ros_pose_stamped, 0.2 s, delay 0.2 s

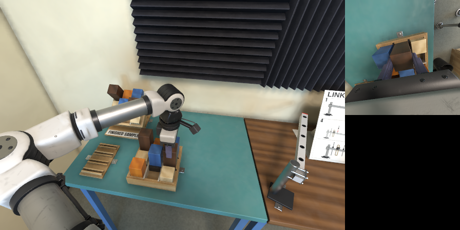R 650 -80 129, 0 0 -100, -94 35 0, 48. Base. Camera 254 -15 612, 77 -14 -63, -18 -98 0
pose: {position: {x: 0.6504, y: -0.0801, z: 0.1294}, orientation: {x: -0.570, y: 0.821, z: 0.000, w: 0.001}}
gripper: {position: 0.0485}
base: {forward: 0.0000, left: 0.0000, turn_left: 0.000}

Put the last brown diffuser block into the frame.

pose: {position: {x: 0.6504, y: -0.0802, z: 0.1284}, orientation: {x: -0.571, y: 0.821, z: 0.000, w: 0.000}}
gripper: {position: 0.0635}
base: {forward: 0.0001, left: 0.0000, turn_left: 0.000}
